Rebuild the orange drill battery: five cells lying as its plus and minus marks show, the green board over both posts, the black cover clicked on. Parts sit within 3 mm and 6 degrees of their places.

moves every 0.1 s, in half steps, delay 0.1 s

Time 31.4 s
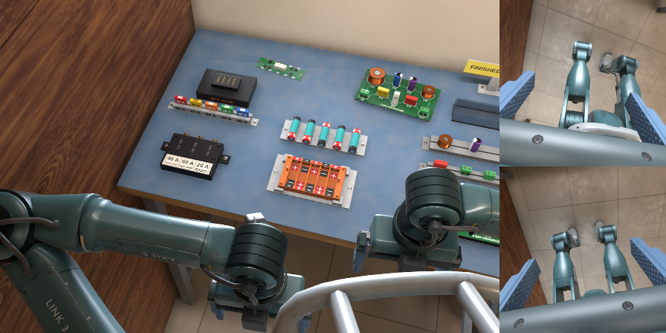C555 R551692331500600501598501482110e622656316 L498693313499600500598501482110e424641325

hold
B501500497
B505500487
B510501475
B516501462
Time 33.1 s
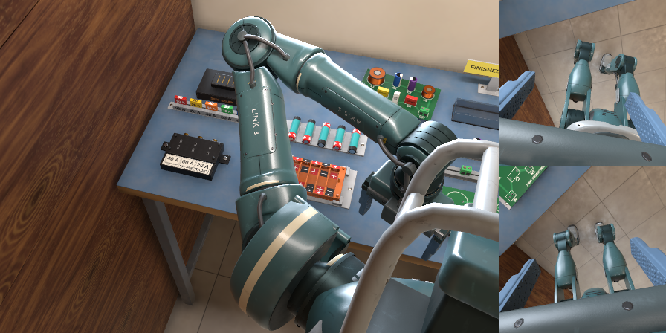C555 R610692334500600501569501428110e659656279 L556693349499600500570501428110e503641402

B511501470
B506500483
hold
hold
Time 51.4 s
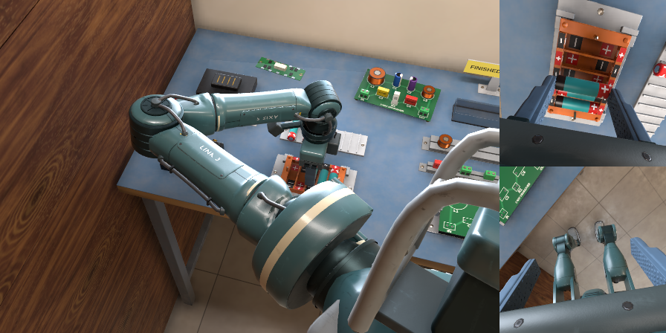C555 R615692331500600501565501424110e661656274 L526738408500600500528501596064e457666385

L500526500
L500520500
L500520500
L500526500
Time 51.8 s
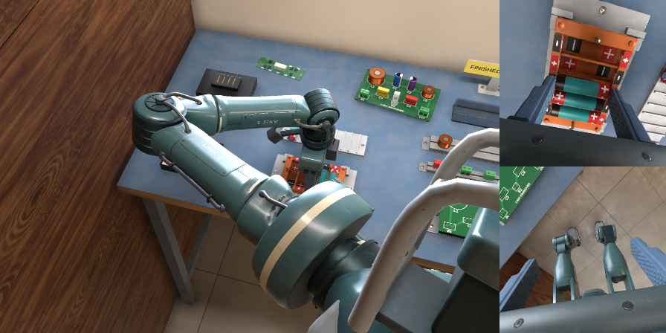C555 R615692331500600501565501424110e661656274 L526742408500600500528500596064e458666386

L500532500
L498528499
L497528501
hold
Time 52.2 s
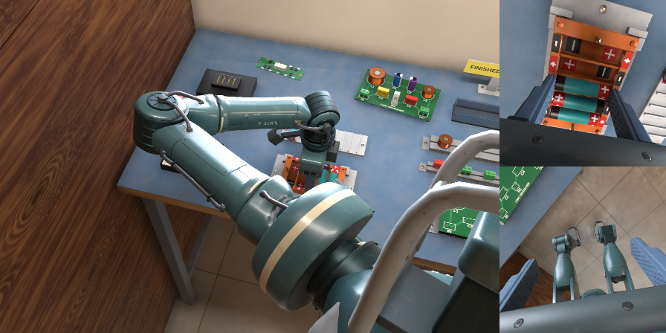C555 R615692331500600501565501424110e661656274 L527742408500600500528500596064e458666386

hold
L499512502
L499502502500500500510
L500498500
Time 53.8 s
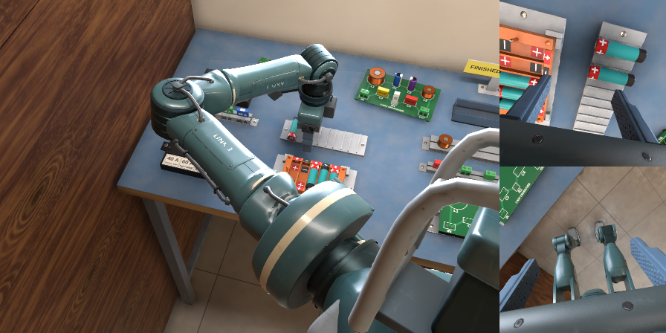C555 R615692331500600501565501424110e661656274 L527736436500600499529501596074e467665394

L500508540
L499506519
hold
hold
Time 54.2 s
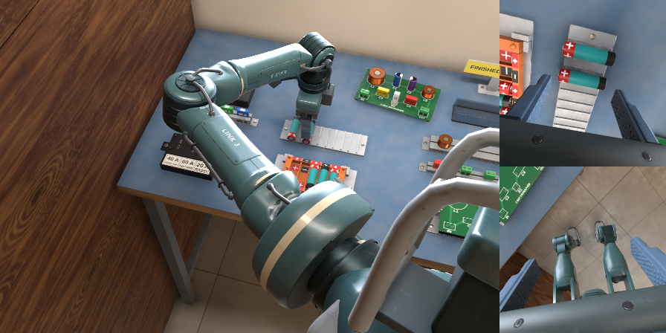C555 R615692331500600501565501424110e661656274 L527737441500600500529500596074e469665396

L500500500
L500504500
L500516500502502501500
L501530498
L501530498
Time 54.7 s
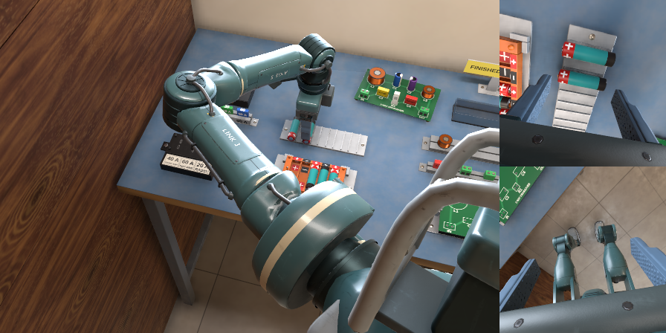C555 R615692331500600501565501424110e661656274 L527739441500600500529500596074e470665396

L500520500
L500510500
hold
hold
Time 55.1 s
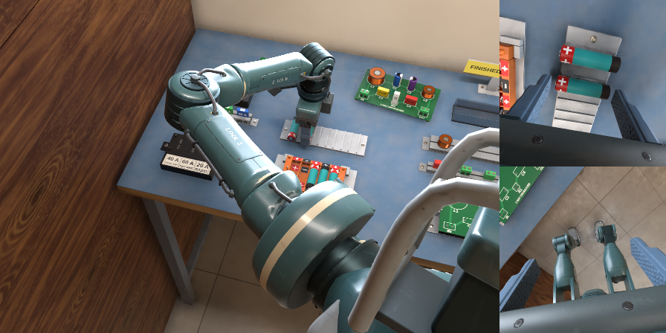C555 R615692331500600501565501424110e661656274 L527743441500600500529500596074e470665397

L500500500500500500497
hold
L500500500500500500478
hold
hold
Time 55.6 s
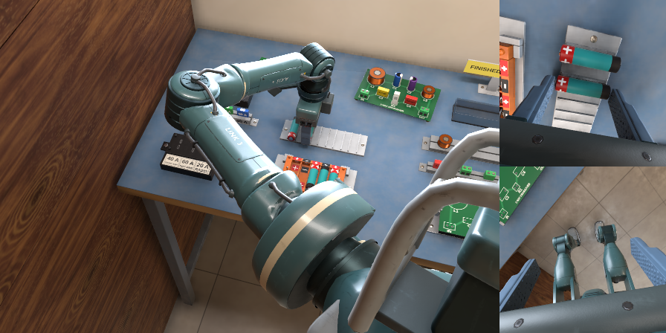C555 R615692331500600501565501424110e661656274 L527743441500600500530500596064e470665397

hold
L500498500
L500486500
L500470496
L494458470
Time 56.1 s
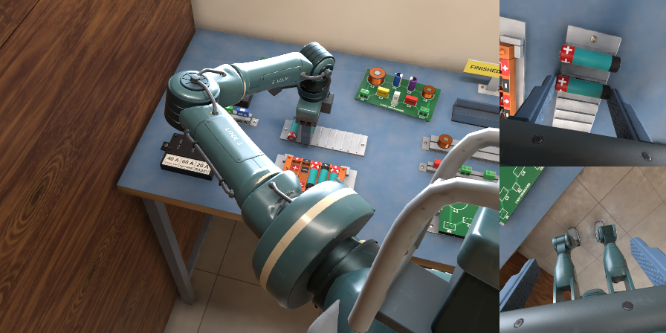C555 R615692331500600501565501424110e661656274 L527741441500600501530499596064e470665396

L488458442
L484472419
Re502500501 L483490406e451512455
L483500406e455518455
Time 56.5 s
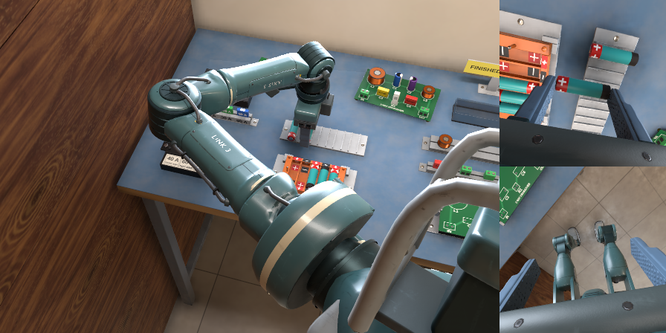C555 R615692331500600501565501424110e661656274 L524734428500600501529499596064e460666388

L486502413
L486506435
L492508459
L497506480
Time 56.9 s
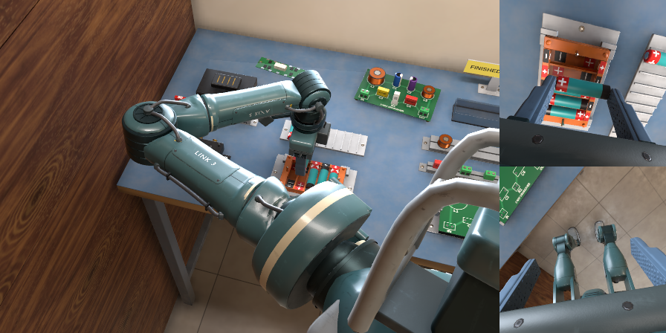C555 R615692331500600501565501424110e661657275 L521734411500600501530499596064e453668380

hold
hold
hold
L499516502
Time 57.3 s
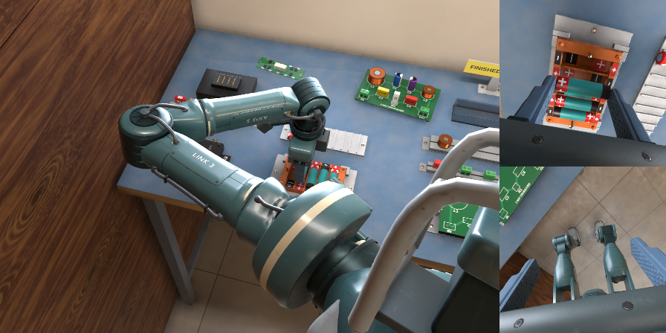C555 R615692331500600501565501424110e661657275 L521735410500600500529500596064e453668380

L499530502498498499500
L500532500
L500526500
L500522500
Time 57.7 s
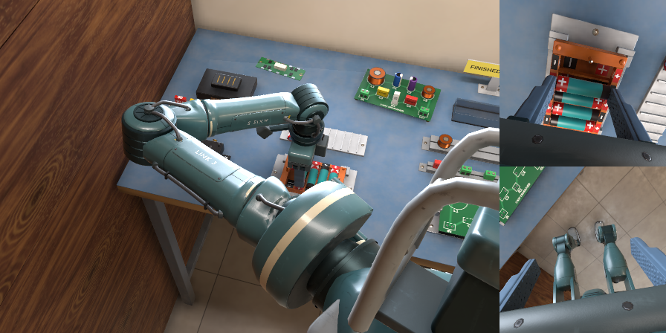C555 R615692331500600501565501424110e661657275 L521741410500600500529500596064e454667382

L500520500
L500526500
L498534499
L498530499
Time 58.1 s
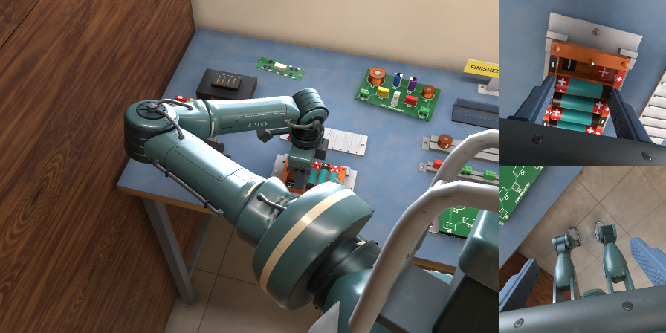C555 R615692331500600501565501424110e661657275 L521743410500600500529500596064e455667382

hold
hold
L498514499500500500500
L499504502500500500510
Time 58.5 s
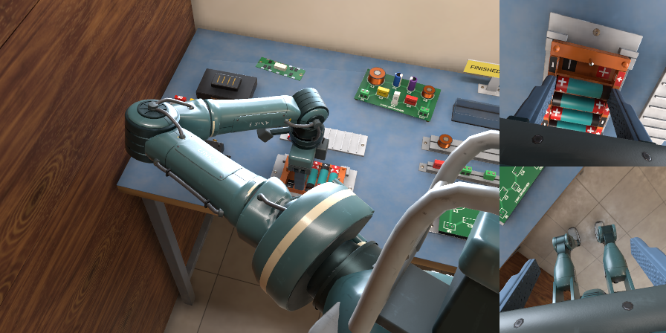C555 R615693331500600501565501424110e661657274 L521743410500600500529500596064e455667382

L499500502
hold
hold
L500498500
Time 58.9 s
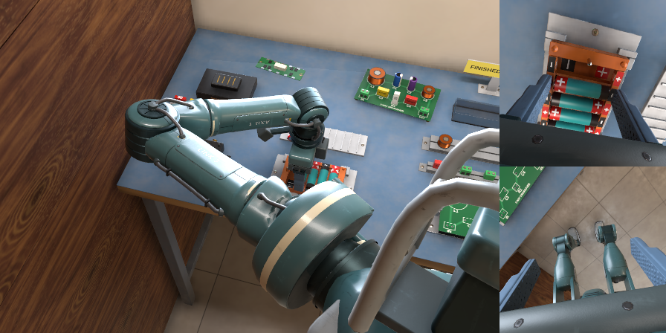C555 R615692331500600501565501424110e661657275 L521743410500600500529501596074e455667382

L500484500
L500470506
L497468535
L495474569
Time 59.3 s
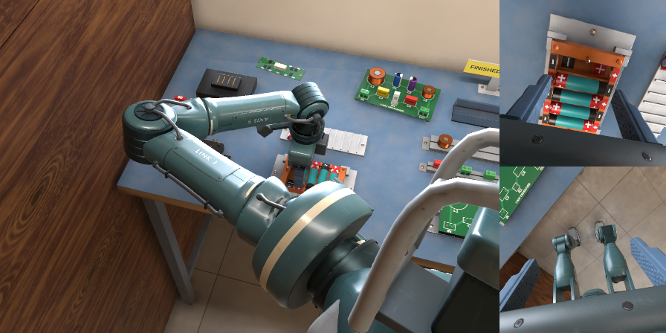C555 R615692331500600501565501424110e661657275 L521738413500600500529500596074e455667382

L492486593
L491494603
L490500599
L492502587
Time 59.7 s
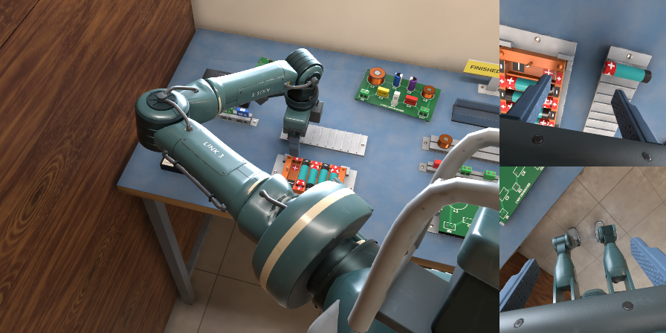C555 R615692331500600501565501424110e661657275 L519736434500600499529501596074e461666389

L495508564
L497510542
L497506520
hold
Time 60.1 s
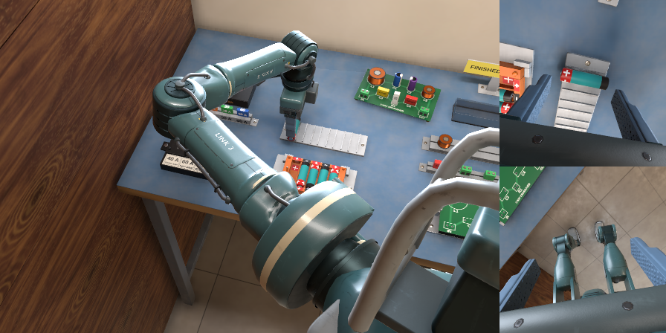C555 R615692331500600501565501424110e661657275 L518737444500600499529501596074e466665393

hold
hold
hold
L501516498
L501530498502502501500
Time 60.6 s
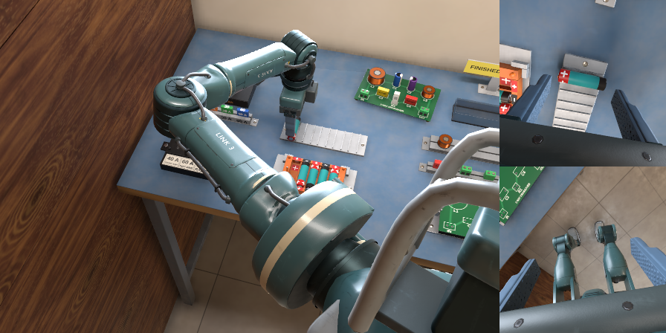C555 R615692331500600501565501424110e661657275 L518738444500600500529500596074e466665393

L501530498
L500520500500500500497
L500510500
L500504500500500500480
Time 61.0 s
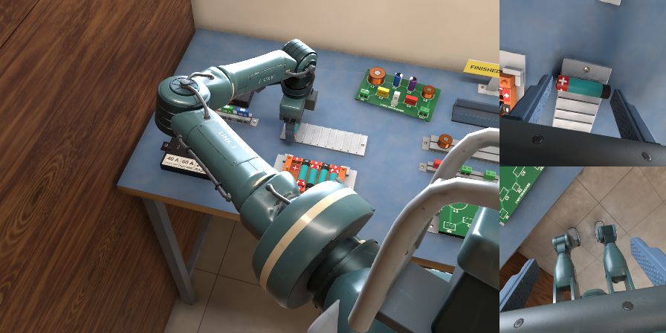C555 R615692331500600501565501424110e661657275 L518743443500600500529500596071e467665394

hold
hold
hold
L500498500
L500486500
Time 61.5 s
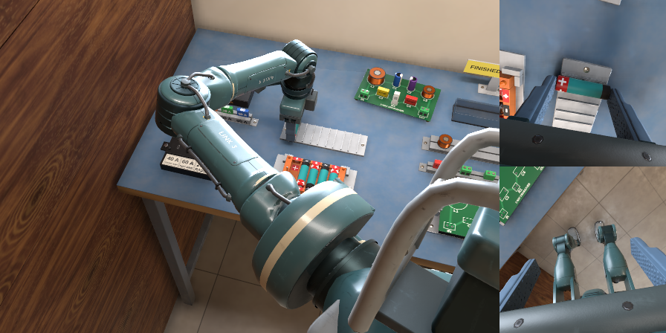C555 R615692331500600501565501424110e661657275 L518743443499600500529500596064e467665394

L501472498500496500500
L501466492500476500500
L499468485501452498500
L496476477500426500500
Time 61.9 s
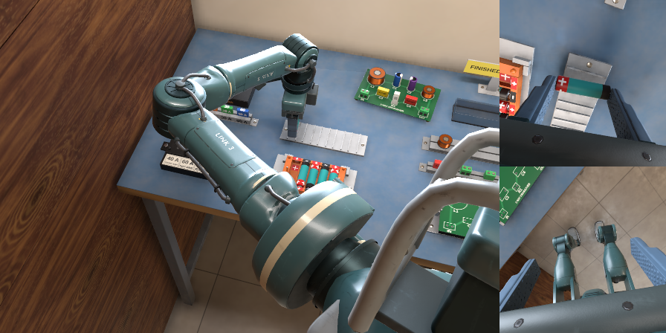C555 R615692331500600501565501424110e661657275 L518737442500600500512500599064e464665392

L498482471498406499500
Re502500501 L498490465498396499500e479508481
L498494465501396498500e480512480
L498496465501396498500
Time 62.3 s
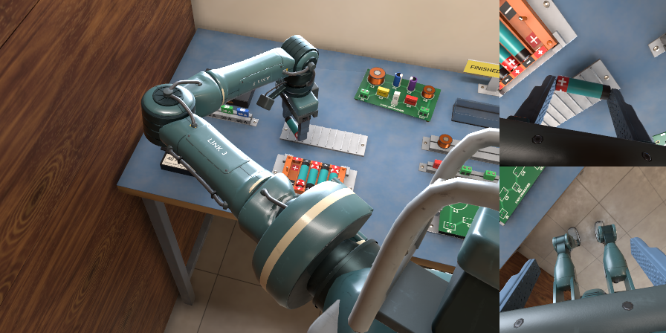C555 R615692331500600501565501424110e661657275 L518734435500600501443500582064e460666388

L496500464498396499500
L496500464498396499500
L496500464500396500500
L497500463500394500500e484508481
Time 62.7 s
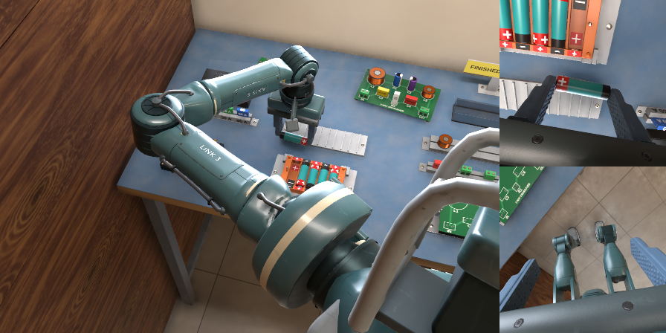C555 R615692331500600501565501424110e661657275 L517734427500600500402500519064e457667384

L497500463498394499500e484510481
L498500465498394499500e487508484
L498500465500394500500e487502484
L497502463500394500500e486504482
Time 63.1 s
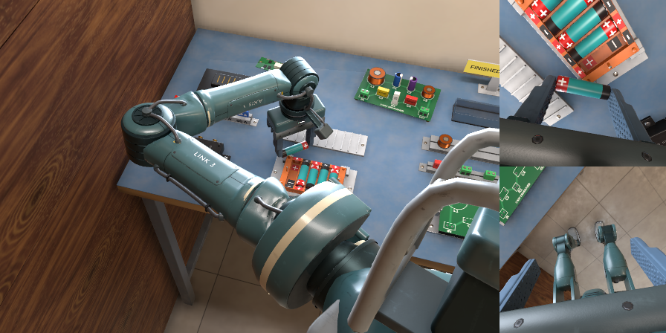C555 R615692331500600501565501424110e661657275 L516734419499600500417500445064e453668381

L496502464499398497500e484506479
L498504467499414497500e487506482
L499506470500436500500
L499506480499464502500
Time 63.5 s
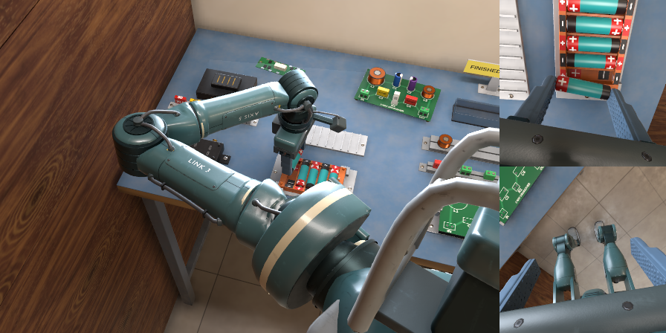C555 R615692331500600501565501424110e661657275 L516735412500600500465500406064e451669377

hold
L500500500
hold
L500502500501500498500
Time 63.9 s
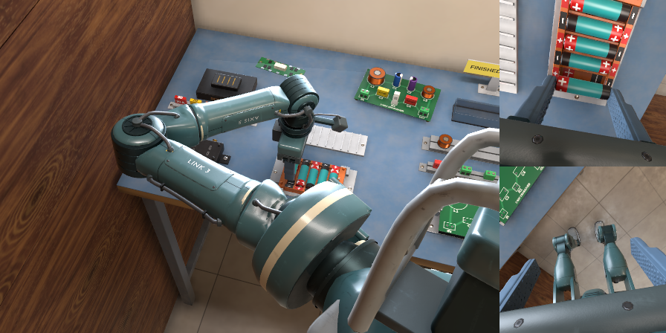C555 R615692331500600501565501424110e661657275 L516735411499600500470500404064e451669377

L500514500
L500528500501498498500
L500530500
L500526500
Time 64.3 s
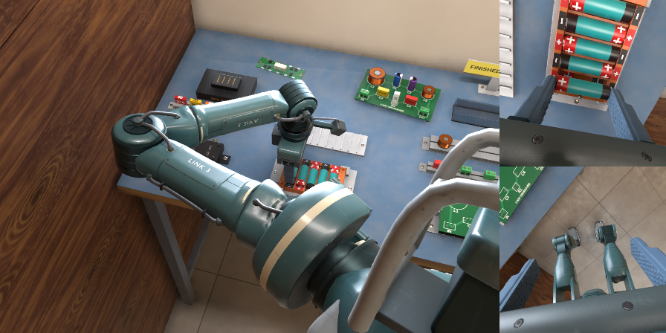C555 R615692331500600501565501424110e661657275 L516740411501600500471500404064e451669377

L500522500
L500520500
L500524500
L500532500
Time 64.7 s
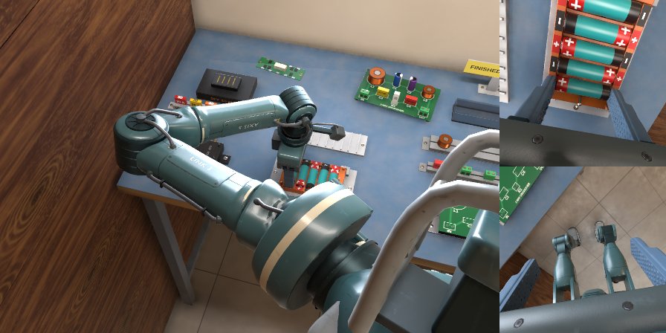C555 R615692331500600501565501424110e661657275 L516742411501600501471501404064e451668378

hold
L498528499
hold
hold
L500514500
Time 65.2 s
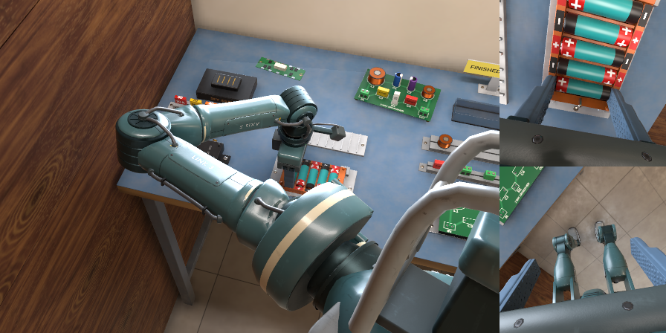C555 R615692331500600501565501424110e661657275 L516743411500600500471500404064e452668379

L500502500501500498510
L500500500
hold
hold
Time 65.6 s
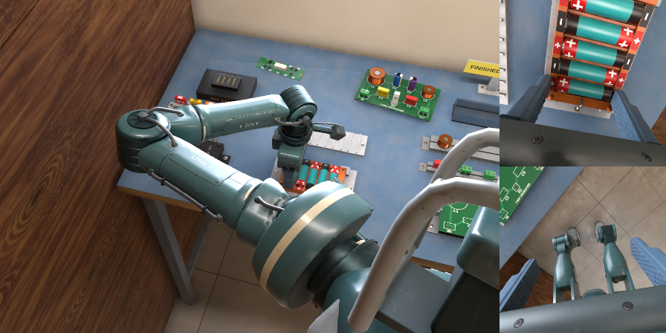C555 R615692331500600501565501424110e661657275 L516743411500600500471500404074e451668378

L500496500
L500484500e498506495
L500468500e497508492
L500454500e492506488
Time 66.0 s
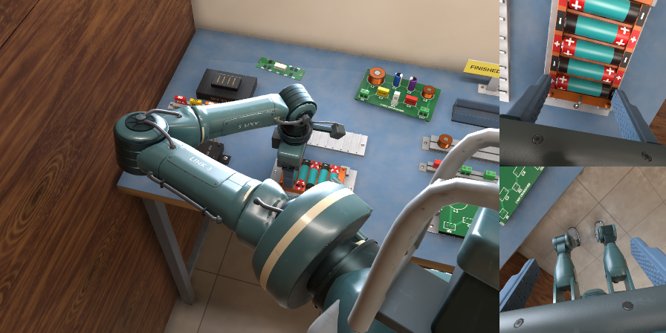C555 R615692331500600501565501424110e661657275 L516739411501600500471500404074e451669377

L500446500e495504492
L500442500e496502494
L500446500e499506497
L500466500e502502501
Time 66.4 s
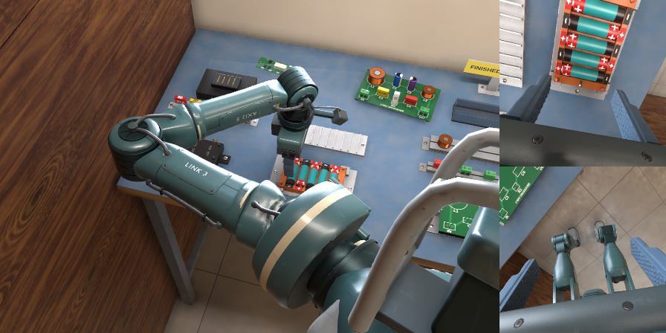C555 R615692331500600501565501424110e661657275 L516727411501600500471500404074e450670375

L500488500
hold
hold
B500502500
B503508500
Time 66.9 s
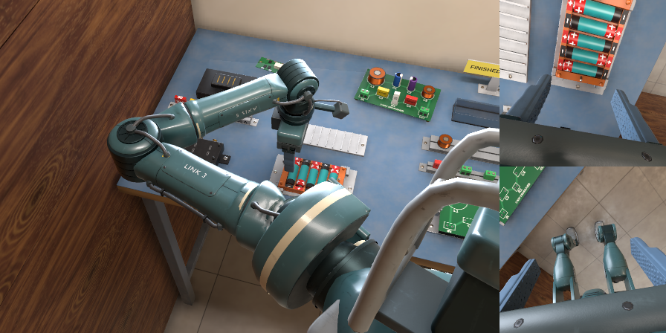C555 R615692331500600501565501424110e661657275 L516725411501600500471500404074e450670375

B506516501
B509523501
B511528501
B512531501
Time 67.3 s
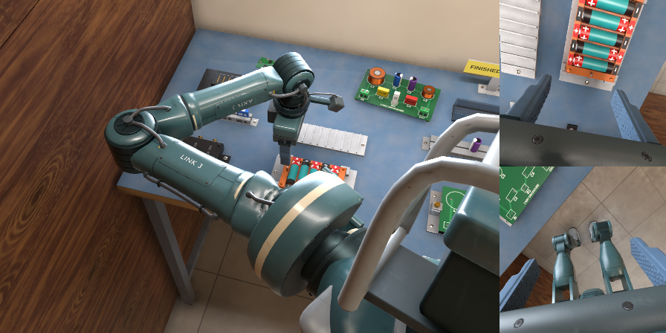C555 R612692339500600501565501424110e657657284 L513726419501600500471500404074e446670384

B511531501
B510528500
B509522500
B506515500
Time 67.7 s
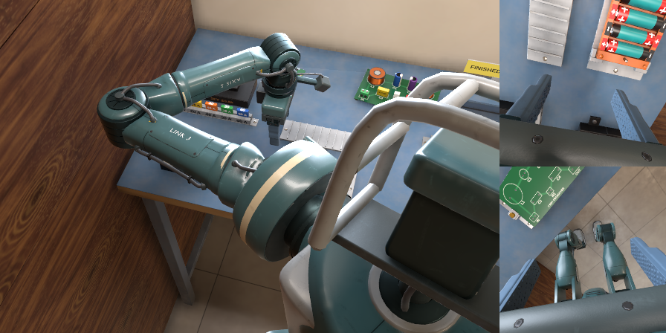C555 R607692352500600501565500424110e653657296 L508726431501600500472500404074e441670396

hold
hold
hold
hold
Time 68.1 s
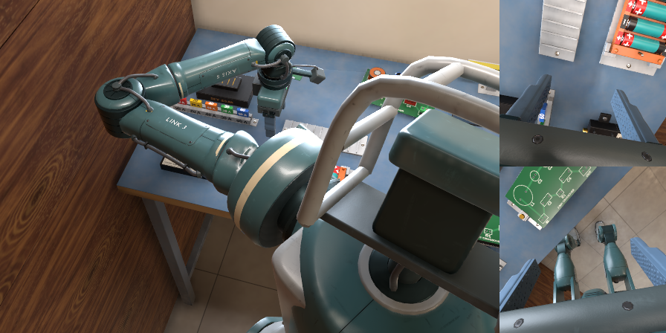C555 R606692354500600501565501424110e652657298 L507725434501600500472500404074e441670398

hold
hold
hold
L502500516500524500468
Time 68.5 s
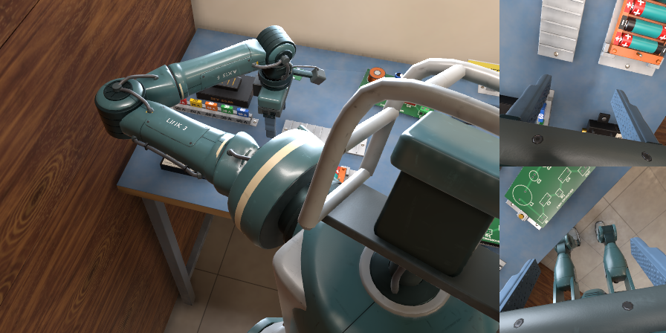C555 R606692354500600501565501424110e652657298 L507726434501600500472500404074e441670398

L504502534499550502500
L507502554501578503500
L510502568502598501500
L512504575500608500500
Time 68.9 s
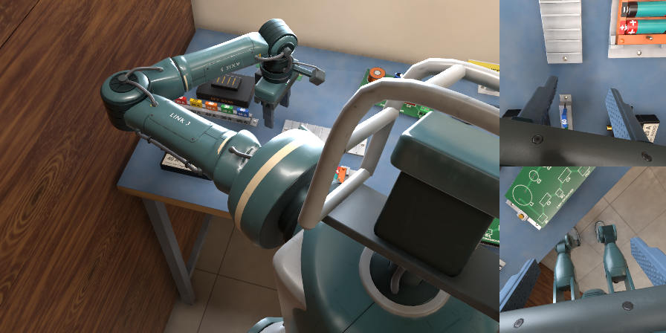C555 R606692354500600501565501424110e652657298 L508726442500600500434500425051e445667404

L513504578500612500500
L513504578502612501500
L512502575502610501500
L512502575502612501500
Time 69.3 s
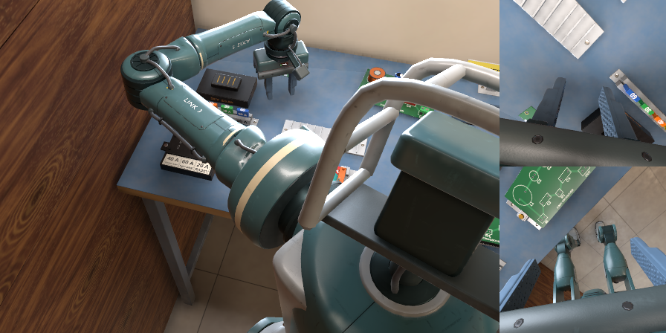C555 R606692354500600501565501424110e652657298 L511727459500600499400500496042e454665413

L511502577502614501500
L511504577502612501500
Re498500499 L512504575502610501500e553488535
L512506575502610501500
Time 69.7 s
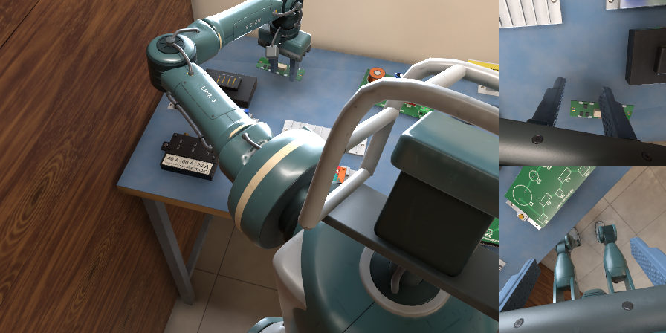C555 R606692354500600501565501424110e652657298 L513728475500600499429500571042e465663421

L511506577503612499500
L509524567500610500500
L508538557502608501500
L505542536502590501500
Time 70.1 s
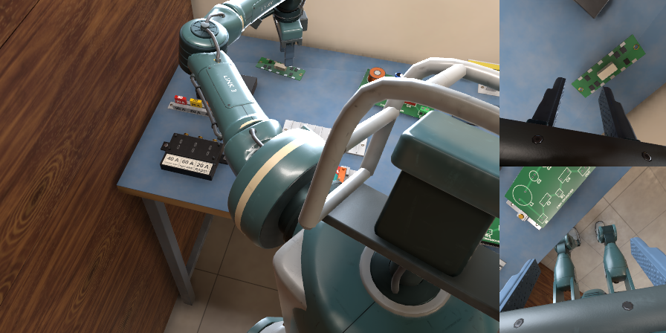C555 R606692354500600501565501424110e652657298 L515731491500600499503501600042e479664428

L501536515502564501500
L499520504502536501500
L500506500
L500500500500502500500
